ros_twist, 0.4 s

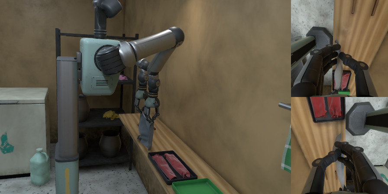R 380 52 208, 0 0 -100, -100 -1 0, 0, tips 0 -5 144, 23 -4 144, 0 10 149, -23 -1 144. L 383 269 205, 1 0 -100, 100 0 1, 0, tips 0 6 143, 23 -6 144, 0 -11 147, -23 -8 146. Base. Camera -122 -1311 691, 31 92 -23, 95 -30 6

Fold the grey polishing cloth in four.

right_twist: {linear: {x: 0.058, y: -0.001, z: -0.043}, angular: {x: 0.00, y: 0.00, z: 0.00}}
right_gripper: {position: 0.000}
right_thumb: {thumb_x: 0.000, thumb_y: 0.000, thumb_z: 0.000}
right_index: {index_x: 0.000, index_y: 0.000, index_z: 0.000}
right_middle: {middle_x: 0.000, middle_y: 0.000, middle_z: 0.000}
right_ring: {ring_x: 0.000, ring_y: 0.000, ring_z: 0.000}
left_twist: {linear: {x: 0.060, y: 0.000, z: -0.042}, angular: {x: 0.00, y: 0.00, z: 0.00}}
left_gripper: {position: 0.000}
left_thumb: {thumb_x: 0.000, thumb_y: 0.000, thumb_z: 0.000}
left_index: {index_x: 0.000, index_y: 0.000, index_z: 0.000}
left_middle: {middle_x: 0.000, middle_y: 0.000, middle_z: 0.000}
left_ring: {ring_x: 0.000, ring_y: 0.000, ring_z: 0.000}
cmd_vel: {linear: {x: 0.000, y: 0.000}, angular: {z: 0.000}}
